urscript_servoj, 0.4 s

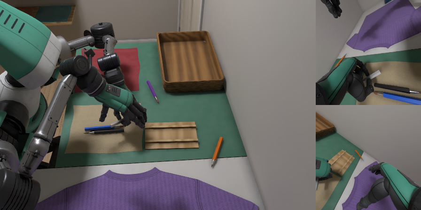R joints 143 56 -78 120 -88 98 -116, 473 -153 234, 0 0 -100, 100 0 0, 96, tips 15 -12 123, 21 106 124, 4 106 125, -13 107 122, -28 104 102. L joints 106 45 -71 127 81 -72 33, 445 0 61, -8 -2 -100, -63 78 3, 1, tips 18 -34 106, 18 -56 108, 7 -45 62, -10 -42 56, -22 -42 51. Torso joints 90. Base. Camera 590 -859 937, -1 74 -68, 100 2 0
servoj([2.5045, 0.9776, -1.3696, 2.0971, -1.5311, 1.7142, -2.0227]) # right
rq_move(0) # right
set_thumb([0.015, -0.012, 0.123]) # right
set_index([0.021, 0.106, 0.124]) # right
set_middle([0.004, 0.106, 0.125]) # right
set_ring([-0.013, 0.107, 0.122]) # right
set_little([-0.028, 0.104, 0.102]) # right
servoj([1.8475, 0.7792, -1.2456, 2.2169, 1.4202, -1.2566, 0.5837]) # left
rq_move(251) # left
set_thumb([0.018, -0.034, 0.106]) # left
set_index([0.018, -0.056, 0.108]) # left
set_middle([0.007, -0.045, 0.062]) # left
set_ring([-0.010, -0.042, 0.056]) # left
set_little([-0.022, -0.042, 0.051]) # left
set_torso([0.090])
set_base([0.000, 0.000, 0.0000])

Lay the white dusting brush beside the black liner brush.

servoj([1.8085, 0.8124, -1.2086, 2.2754, 1.6022, -1.2016, 0.3007]) # left
rq_move(255) # left
set_thumb([0.018, -0.038, 0.104]) # left
set_index([0.020, -0.050, 0.105]) # left
set_little([-0.021, -0.041, 0.051]) # left
